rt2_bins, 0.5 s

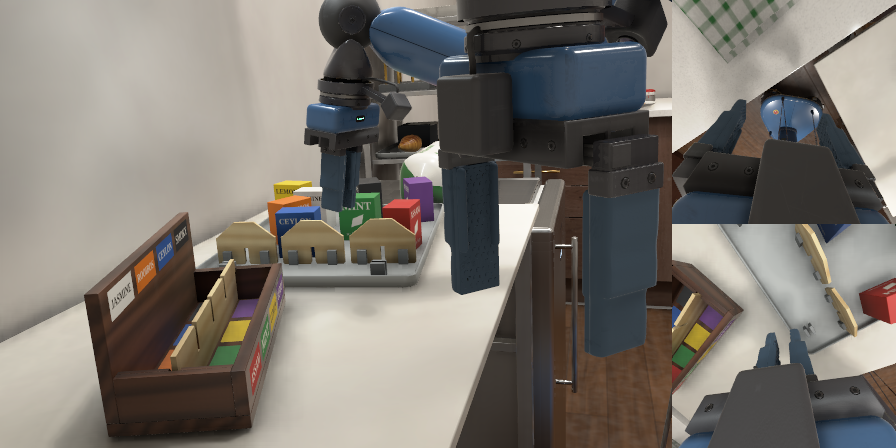R 437 -364 121, 10 -12 -99, -88 -48 -3, 17. L 562 156 165, 0 0 -100, 0 -100 0, 94. Base. Camera 787 418 287, -39 -89 -23, -91 42 -8

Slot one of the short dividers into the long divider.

0 64 92 124 117 126 203 208 128 128 128 128 128 128 0 128 128 128
